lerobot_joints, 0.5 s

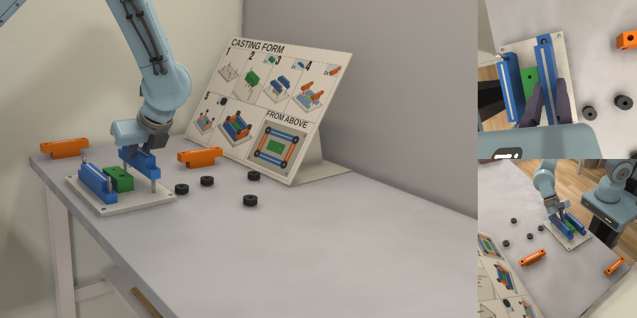R joints 29 38 30 117 22 41 47, 506 60 81, 1 59 -81, 100 -1 0, 20. Torso joints 500. Camera 87 -837 390, 57 76 -31, 81 -59 4
{"j1.pos": 29.4, "j2.pos": 38.3, "j3.pos": 29.7, "j4.pos": 117.5, "j5.pos": 22.4, "j6.pos": 41.1, "j7.pos": 46.8, "grip.pos": 28, "t1.pos": 500.2}

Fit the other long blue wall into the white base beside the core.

{"j1.pos": 28.7, "j2.pos": 41.9, "j3.pos": 29.3, "j4.pos": 118.2, "j5.pos": 24.3, "j6.pos": 35.9, "j7.pos": 45.6, "grip.pos": 2, "t1.pos": 500.2}
